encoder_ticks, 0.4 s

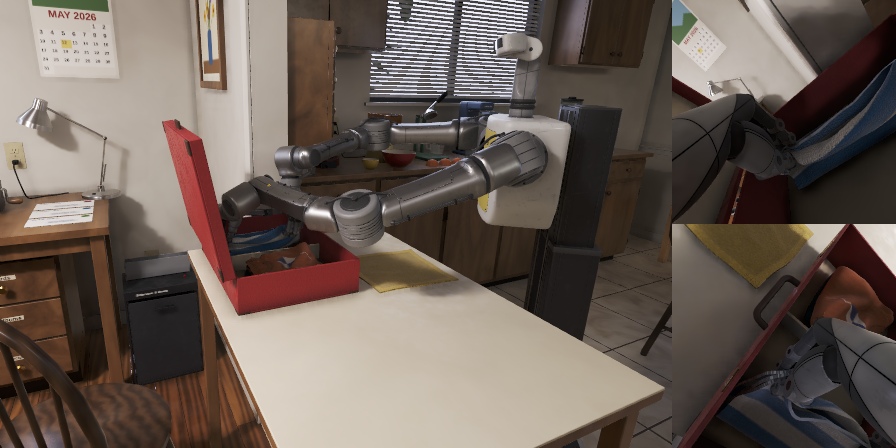R joints 88 19 -81 68 100 -74 -67, 694 40 71, 32 -31 -89, -57 69 -44, 3, tips 16 36 136, 26 55 136, 6 56 137, -11 51 131. L joints 60 37 -46 65 85 -39 -30, 863 157 75, 29 -23 -93, -58 73 -36, 1, tips 17 -41 135, 31 -56 136, 8 -60 137, -11 -52 131. Torso joints 652. Base. Camera 270 1321 522, 21 -93 -30, -97 -22 3
3045,2266,1123,2825,3187,1200,1286,3,16,36,136,26,55,136,6,56,137,-11,51,131,2727,2467,1520,2787,3017,1608,1707,1,17,-41,135,31,-56,136,8,-60,137,-11,-52,131,652,0,0,2048

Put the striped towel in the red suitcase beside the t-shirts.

3036,2260,1112,2842,3167,1216,1308,0,21,72,121,20,35,127,5,44,131,-11,51,131,2704,2487,1513,2821,2999,1607,1723,0,21,-74,119,21,-39,128,6,-47,130,-11,-52,131,652,0,0,2048
